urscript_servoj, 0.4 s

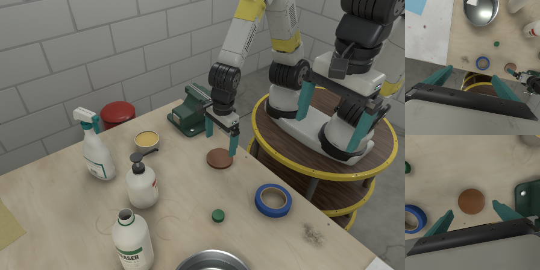R joints -7 15 4 123 -14 45 22, 474 -103 81, -1 0 -100, 0 -100 0, 110. L joints 4 6 4 76 -10 98 -2, 505 240 396, 0 0 -100, 0 -100 0, 110. Camera 989 445 791, -46 -58 -67, -79 62 1
servoj([-0.1269, 0.2578, 0.0716, 2.1479, -0.2516, 0.7876, 0.3800]) # right
rq_move(0) # right
servoj([0.0759, 0.1128, 0.0619, 1.3196, -0.1687, 1.7038, -0.0378]) # left
rq_move(0) # left

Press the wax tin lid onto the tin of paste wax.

servoj([-0.1295, 0.2650, 0.0710, 2.1549, -0.2537, 0.7698, 0.3856]) # right
